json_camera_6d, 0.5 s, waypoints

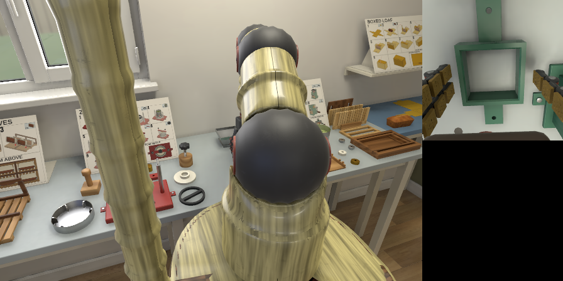R 165 52 1246, 4 87 49, 95 -18 25, 110. Base. Camera 690, -4 -88 -48
{"arm": {"position": [0.165, 0.052, 1.246], "rotation": [-0.303, -0.453, 0.839, 0.952, -0.181, 0.246], "gripper": 0.110}, "base": [0.000, 0.000, 0.000]}

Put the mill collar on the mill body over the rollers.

{"arm": {"position": [0.166, 0.060, 1.249], "rotation": [-0.303, -0.455, 0.838, 0.952, -0.182, 0.246], "gripper": 0.082}, "base": [0.000, 0.000, 0.000]}
